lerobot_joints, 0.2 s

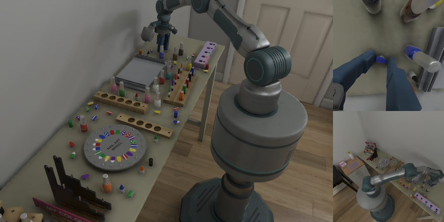R joints 21 69 51 5 61 -26, 721 -242 817, -1 9 -100, -4 100 9, 34. Torso joints 189. Base. Camera -248 969 1672, 46 -61 -64, -78 -63 5
{"j1.pos": 20.8, "j2.pos": 69.1, "j3.pos": 51.3, "j4.pos": 5.1, "j5.pos": 61.5, "j6.pos": -25.6, "grip.pos": 37, "t1.pos": 189.2, "forward.pos": 0.0, "left.pos": 0.0, "turn_left.pos": 0.0}

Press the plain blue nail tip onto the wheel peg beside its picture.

{"j1.pos": 20.8, "j2.pos": 69.0, "j3.pos": 51.4, "j4.pos": 5.1, "j5.pos": 61.5, "j6.pos": -25.6, "grip.pos": 37, "t1.pos": 189.2, "forward.pos": 0.0, "left.pos": 0.0, "turn_left.pos": 0.0}
